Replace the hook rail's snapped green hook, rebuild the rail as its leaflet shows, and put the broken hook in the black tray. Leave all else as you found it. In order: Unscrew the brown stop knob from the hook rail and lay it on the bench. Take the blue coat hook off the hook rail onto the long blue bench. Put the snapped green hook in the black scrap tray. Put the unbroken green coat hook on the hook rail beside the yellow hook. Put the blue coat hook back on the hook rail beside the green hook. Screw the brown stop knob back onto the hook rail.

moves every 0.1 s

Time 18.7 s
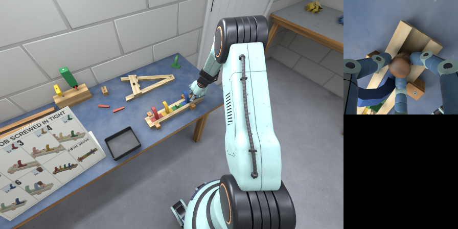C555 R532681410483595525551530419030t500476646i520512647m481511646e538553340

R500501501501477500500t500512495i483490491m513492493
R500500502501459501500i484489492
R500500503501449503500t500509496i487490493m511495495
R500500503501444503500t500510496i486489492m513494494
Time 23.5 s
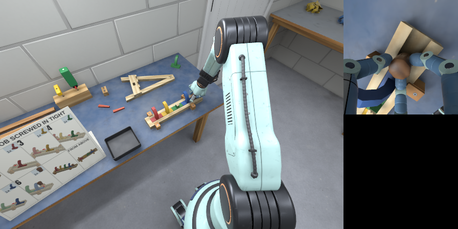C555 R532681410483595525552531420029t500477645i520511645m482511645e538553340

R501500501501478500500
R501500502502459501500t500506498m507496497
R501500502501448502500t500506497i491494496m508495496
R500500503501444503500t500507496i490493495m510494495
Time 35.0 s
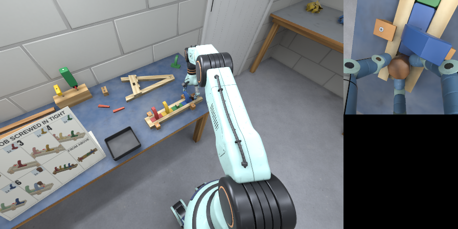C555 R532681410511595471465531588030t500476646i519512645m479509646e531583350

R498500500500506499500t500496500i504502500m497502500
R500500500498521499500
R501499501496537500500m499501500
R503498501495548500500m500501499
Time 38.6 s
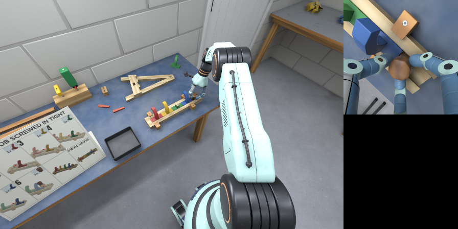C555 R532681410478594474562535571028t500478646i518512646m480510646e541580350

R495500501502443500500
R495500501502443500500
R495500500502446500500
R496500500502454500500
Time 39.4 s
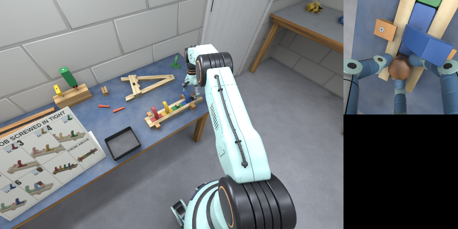C555 R532681410512595471465531588028t500478646i519511646m480510646e530583350

hold
Rt500509496i491492496m512496495
R498500500500501500500t500503499i497497499m504498499
R498500500500502500500t500499500i501500500m499500500
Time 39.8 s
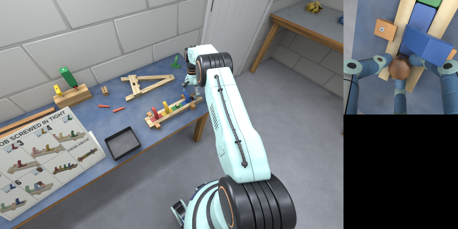C555 R532681410512595471465532588030t500477647i519511646m480511646e530583350

R498500500500503500500t500497500i503501500m497502500
R498500500500506500500t500496500i504502500m496502500
R500499501498521500500
R501498502496537500500m499501500
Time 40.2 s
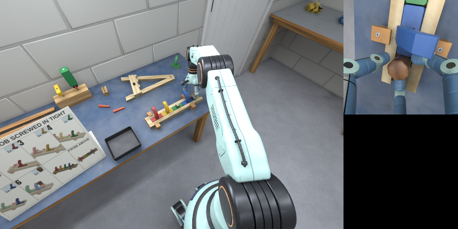C555 R532680410505594467486534593038t500473647i523513646m475512646e532586351

R502498501495548500500t500498500
R503498500495555501500i501501500m500501500
R503498499496558502500
R503498499497557502500
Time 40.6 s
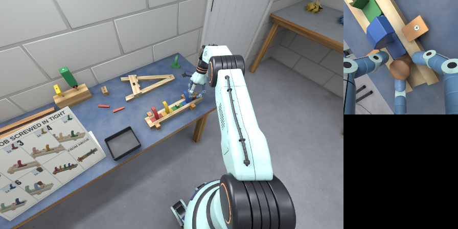C555 R531680410476592469558539571040t500472647i524514646m475514647e541586351

R503498498498557502500
R502499497500558501500
R502500497501558499500
R501500496500558497500
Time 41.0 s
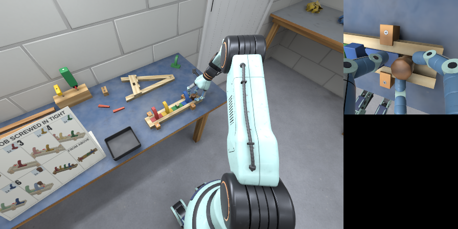C555 R532680410460592499592540500041t500472647i524514646m475514647e546567346

R500501496499556496500i501500500m500501500
R500502497498555495500
R500503498497553495500
R498502498497546495500
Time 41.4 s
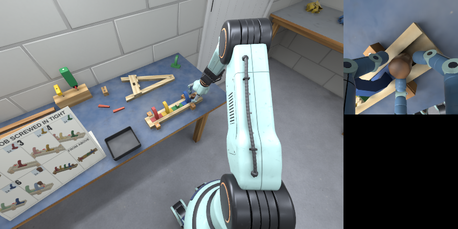C555 R532681410477595523564532431041t500472647i525514646m475514647e541554341

R498501500498528497500
R498500501500509499500
hold
R500500500
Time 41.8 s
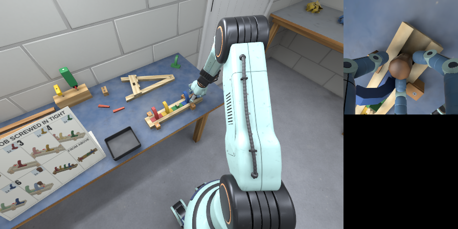C555 R532681410483595526553531421041t500472647i525514646m475514647e538553339

hold
Rt500505500i495498500m504497500
R500500500500501500500i492496500
Rt500505500i496498500m504497500
R500500500500501500500t500505500i496498500m505498500
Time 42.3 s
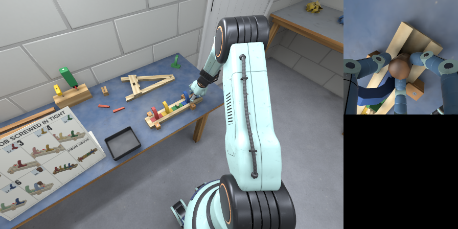C555 R532681410483595526552531420032t500476647i521512647m479512647e538553339

R499500500500502500500t500501500i501500500m505498500
R499500500500501500500t500503499i496498499m503498499
R500500500500495500500t500507497i489494496m508495496
R501501501500477500500t500509496i486492494m509494495
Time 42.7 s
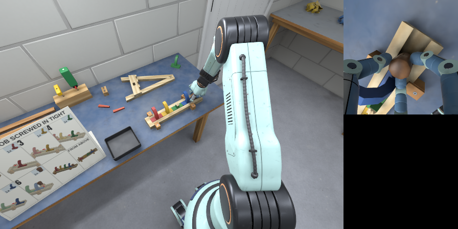C555 R532681410482595526553531421030t500477647i521512647m481511647e538553339

R501501502501459501500i488493494
R501500502501448502500
R500500503501445503500m510495496
R499500503501443503500t500508497i489491495m511495495
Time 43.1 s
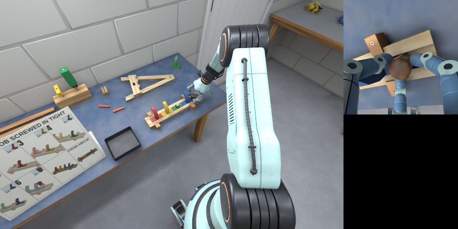C555 R532681410468594507592533477029t500478646i519513646m480511646e543560343

R499500503501443502500t500509496i488490494m513494494
R498500503500443501500t500510496i487489493m515493493
R497500503500443501500t500511495
R496500503500443501500i486489493
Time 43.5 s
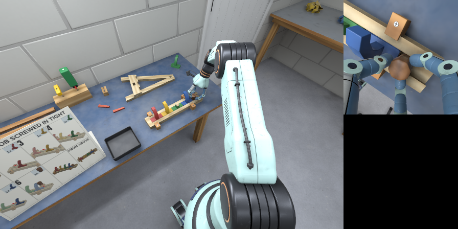C555 R532681410472594479576535555029t500478646i519512646m480511646e543576349

R496500502501443500500
R495500501502443500500
R495500501502443500500
R496500500503446500500i488488493m516494492
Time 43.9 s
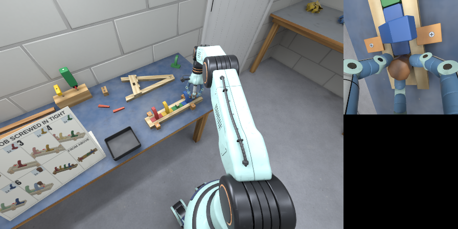C555 R532681410498594467506533594028t500478646i518512646m479510646e535586351

R496500500503453500500
R497500500501472500500
R497500500500490500500
hold
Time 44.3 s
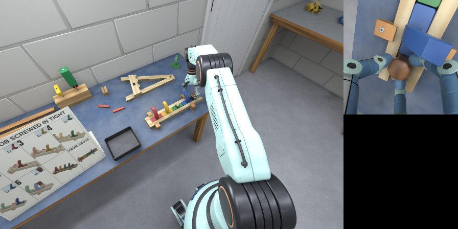C555 R532681410512595470464532588028t500478646i518511646m480510646e530584350

hold
R498500500501501500500t500506498i494495497m508497497
R498500500501502500500t500499500i499500500m501500500
R498499500500503500500t500498500i502501500m498501500
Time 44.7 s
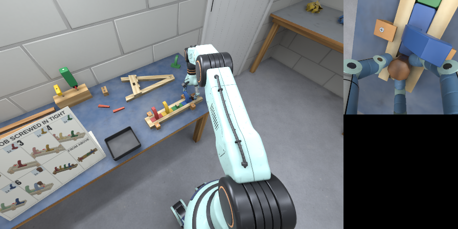C555 R532681410512595471465532588030t500477647i519511646m479510646e530583350

R499499501500506500500t500496500i504502500m497502500
R500499501498521500500t500496500i504502500
R501498501496537500500m498501500
R502499501495549500500
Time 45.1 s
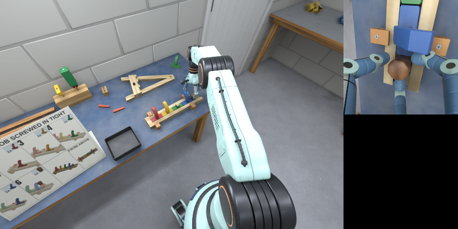C555 R532680410502594466494534594038t500473647i522513646m476513646e534588351

R503498500495554501500
R503498499496556502500i501500500m501500500
R503497499497558502500
R503498498498557502500m501501500
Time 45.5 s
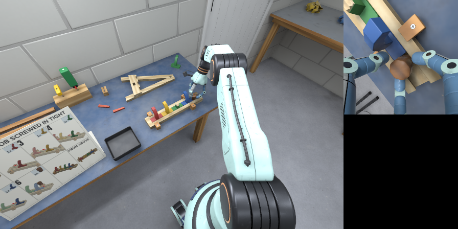C555 R532679410472592471565540564039t500472647i523514646m475513646e543582351

R502499497500557501500
R501500497500558499500
R501501497500558497500i501501500
R501502496499557495500t500499500
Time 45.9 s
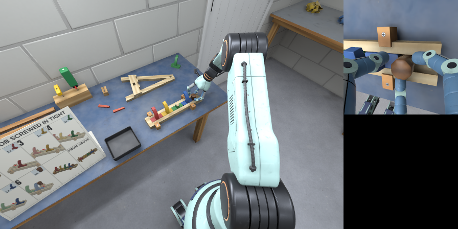C555 R532680410461592503592539490039t500472647i524514646m476514646e546563345

R500502496498556495500m499500500
R499502497498553495500m499501500
R498502499497546495500
R498501500498528497500
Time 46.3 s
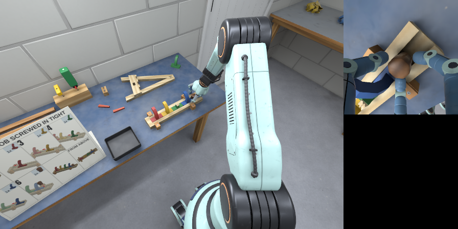C555 R532681410480595524559531425041t500471647i525515646m475514646e539553340

R499500501500509499500
R500500501
hold
Rt500505500i496498500m505497500
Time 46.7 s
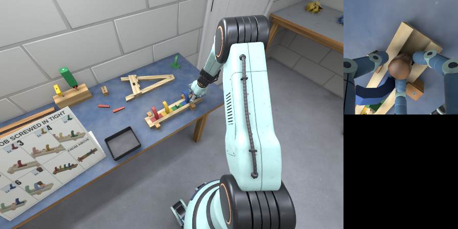C555 R532681410483595526553531421041t500471647i524514646m475514646e538553339

R499500500500500500500m508495500
R500500500500501500500t500505500i496497500m504498500
R500500500500502500500t500505500i496497500m504498500
R500500500t500505500i496497500m500500499
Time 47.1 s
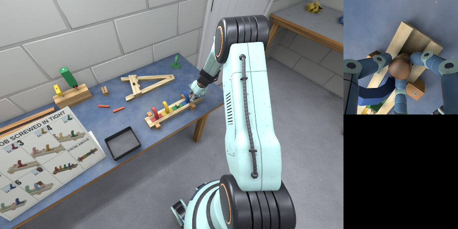C555 R532681410483595526551531420031t500477647i521512647m480512647e538553339

Rt500503499i497498499m505497498
R500500500500496500500t500506496i491495495m510494495
R501500500500478500500t500508496i489494495m512493495
R501500502501459501500
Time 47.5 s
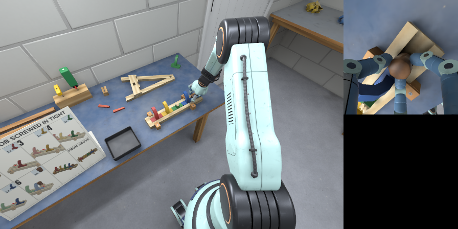C555 R532681410478595521568531434029t500478646i520512646m481510646e539553340

R501500503501448502500
R501500503501444503500t500508497i489493495m512494495
R500500503501442503500t500509496i488491494m514493494
R499500504501443502500t500510496i486491493m515492493
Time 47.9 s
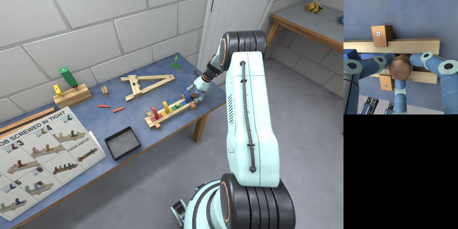C555 R532681410466594497594534508029t500478646i519512646m480511646e544563345

R498500504500443501500m516492493
R497500503500443501500i487491493m516493493
R496500503500442501500
R496500503501442500500
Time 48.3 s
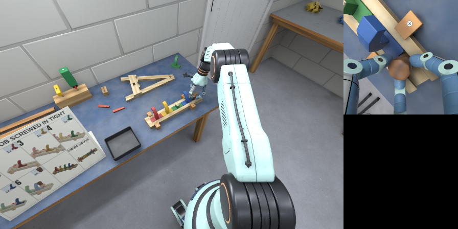C555 R532681410480594471554535576028t500478646i518512646m480510646e542580350

R495500502502442500500
R495500501502443500500
R495500500503446500500
R496500500503452500500t500511495i488491494m517495493
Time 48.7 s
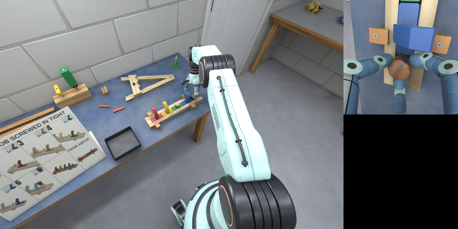C555 R532681410506595469480532593028t500478646i519512646m480510646e533585351

R497500500501471500500
hold
R498500500
hold
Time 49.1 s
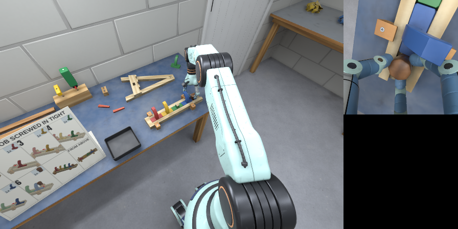C555 R532681410512595470464532588028t500479646i519512646m481511646e530583350

Rt500508497i490493496m513495495
Rt500503499i497498499m504498499
Rt500499500i501500500m499500500
Rt500497500i502501500m497502500
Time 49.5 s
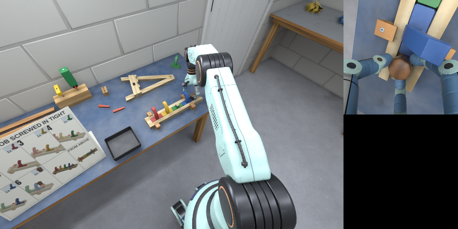C555 R532680410512595470464532588031t500477646i520512646m479511647e530583350

Rt500495500i504502500m496503500
Rt500494500i505503500m495504500
Ri504502500
Rm498501500
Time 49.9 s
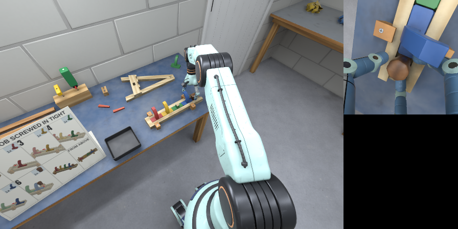C555 R531681410511595470465532588043t500471646i525515646m474515647e530583350

hold
hold
R500500500501502500500
R501500500504515501500
R502499499507530501500
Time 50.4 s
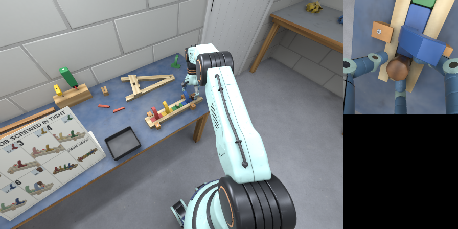C555 R532681410508596472473529592043t500471646i525515646m474515647e531581350

R502499498511538500500
R501498498515539498500
R500498497516536497500
R500498497515531498500
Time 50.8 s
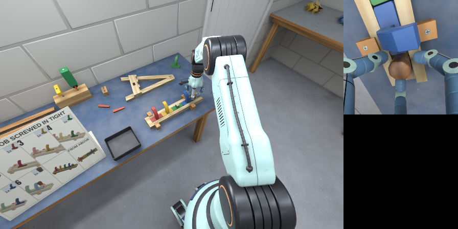C555 R532680410500600491529509595043t500471646i525515646m474515647e533566346

R500499499509519499500
hold
hold
hold
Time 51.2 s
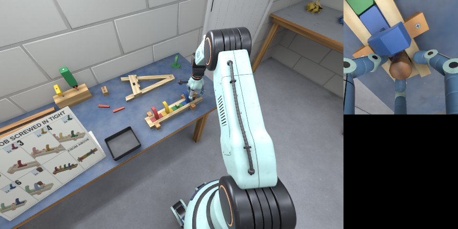C555 R532680410500600499544501590043t500471646i525515646m474515647e533561343

Rt500505500i495497500m506497500
Rt500501500i498499500m503499499
R500500500501499500500t500506498i493496497m508496497
Rt500504500i496498500m505498500
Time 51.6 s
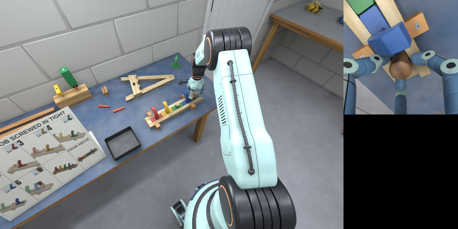C555 R532680410500600500544500590033t500475646i521512645m479512645e533561343

R500500500500499500500m503498501
R500500500499496500500t500499501m497502501
R500500500500482500500t500501499i498499499m503498498
R499500500500467500500t500506497i492495496m509494495
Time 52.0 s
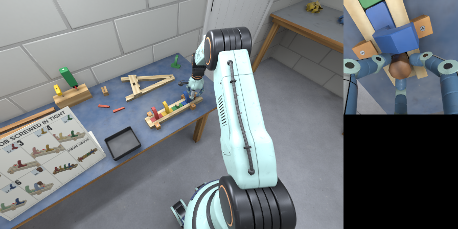C555 R532680410500600500525501597031t500476646i519511646m480512646e533561343

R500499500500462500500t500511496i487492493m515491493
R500498500501464500500t500511496i486492493m515491493
R500497500501477500500
R500495500i487493494
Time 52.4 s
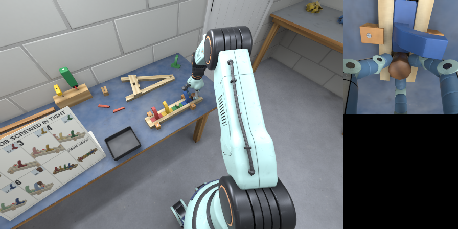C555 R532679410500600500483500598027t500478646i518510645m481511645e533560343

R500495500499501500500t500509497i490495495m512493495
R500495499499504500500t500507497i492496496m509495496
R500497499500503500500
hold
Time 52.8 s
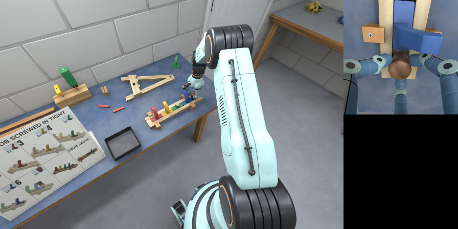C555 R532677410500600500486500599028t500478646i518510645m481511646e533559342

R500500500m509494496
hold
R500499500
R500492501500501500500
R498486504499503500500
R494488517499504500500
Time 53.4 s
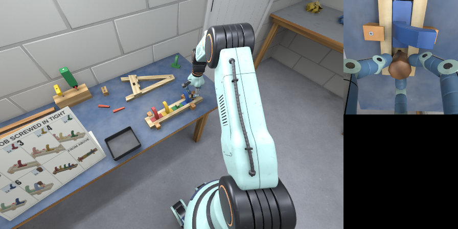C555 R531674411500600499488501599028t500478645i518510645m481511646e533558342

R489493530498505500500
R487499538498507501500
R486502540498507501500m510493495
R490511529499506501500t500509496i490495495m512492494
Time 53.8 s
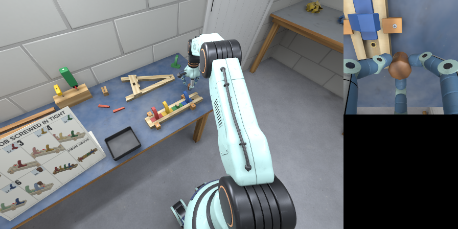C555 R526673426499600496498504600028t500478645i518510645m481511646e532575348

R494520516500504500500t500510496i488494495m513492494
R497520507500502500500t500511496i487493494m514491493
R499516502t500506498i492496497m509494496
R500509501
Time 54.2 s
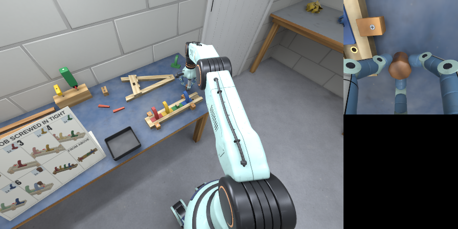C555 R524680430499600495502505600027t500478646i518511645m481511646e531588351

R500503500
Rt500507497
hold
R501501500
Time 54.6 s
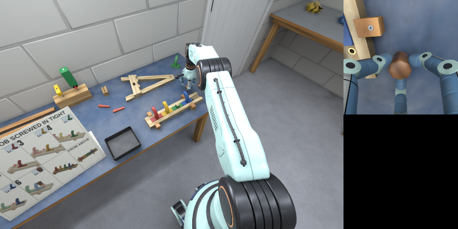C555 R524681430499600495502505600028t500478646i518511645m481511646e531588351

R502502500
R502504500501501501500
R502505499
R503504500
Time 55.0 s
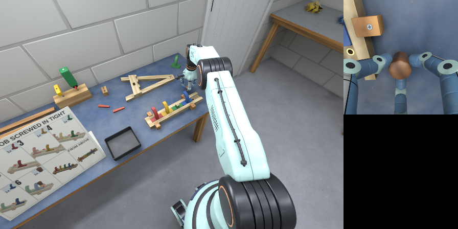C555 R525683430498600496503504600028t500478646i518511645m481511646e532588351

R502502500
hold
hold
Rt500503499i496498499m505497498
Rt500501500i499500500m501500500
